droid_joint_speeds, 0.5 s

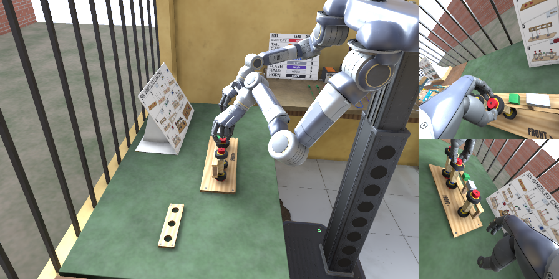R joints 83 61 -106 103 65 -46 -12, 442 -251 123, 0 0 -100, 82 58 0, 60, tips 15 9 124, 24 84 125, 6 84 126, -10 41 66, -21 39 59. L joints 11 39 -72 94 -2 -109 90, 464 46 151, 3 2 -100, -83 -56 -3, 27, tips 15 -26 124, 23 -68 125, 7 -68 125, -10 -40 66, -22 -39 60. Torso joints 680. Base. Camera 423 1048 776, 8 -84 -53, -99 -10 1

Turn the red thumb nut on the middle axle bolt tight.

[0.00, 0.00, 0.00, 0.00, 0.00, 0.00, 0.00, 0.37, 0.000, 0.000, 0.000, 0.000, 0.000, 0.000, 0.000, 0.000, 0.000, 0.000, 0.000, 0.000, 0.000, 0.000, 0.000, 0.35, -0.01, -0.25, 0.20, 0.09, 0.36, -0.45, 0.96, 0.002, -0.023, -0.009, -0.001, 0.007, -0.005, -0.002, 0.009, -0.006, 0.000, 0.000, -0.006, 0.002, -0.003, -0.007, 0.001, 0.000, 0.000, 0.000]
